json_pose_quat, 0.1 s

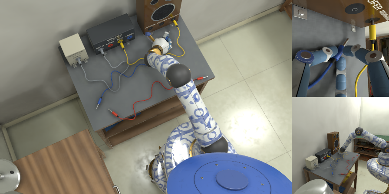R 699 -63 18, 58 -58 -57, -41 -81 41, 13, tips 0 -14 146, 12 7 146, -13 9 147. Base. Camera -1 332 1570, 27 -11 -96, -36 -93 0
{"arm": {"position": [0.699, -0.063, 0.018], "rotation": [0.283, 0.879, -0.113, 0.366], "gripper": 0.013, "thumb": [0.000, -0.014, 0.146], "index": [0.012, 0.007, 0.146], "middle": [-0.013, 0.009, 0.147]}, "base": [0.000, 0.000, 0.000]}

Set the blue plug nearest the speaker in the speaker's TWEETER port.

{"arm": {"position": [0.699, -0.063, 0.031], "rotation": [0.284, 0.879, -0.113, 0.366], "gripper": 0.000, "thumb": [0.000, -0.010, 0.144], "index": [0.007, 0.004, 0.143], "middle": [-0.006, 0.003, 0.142]}}
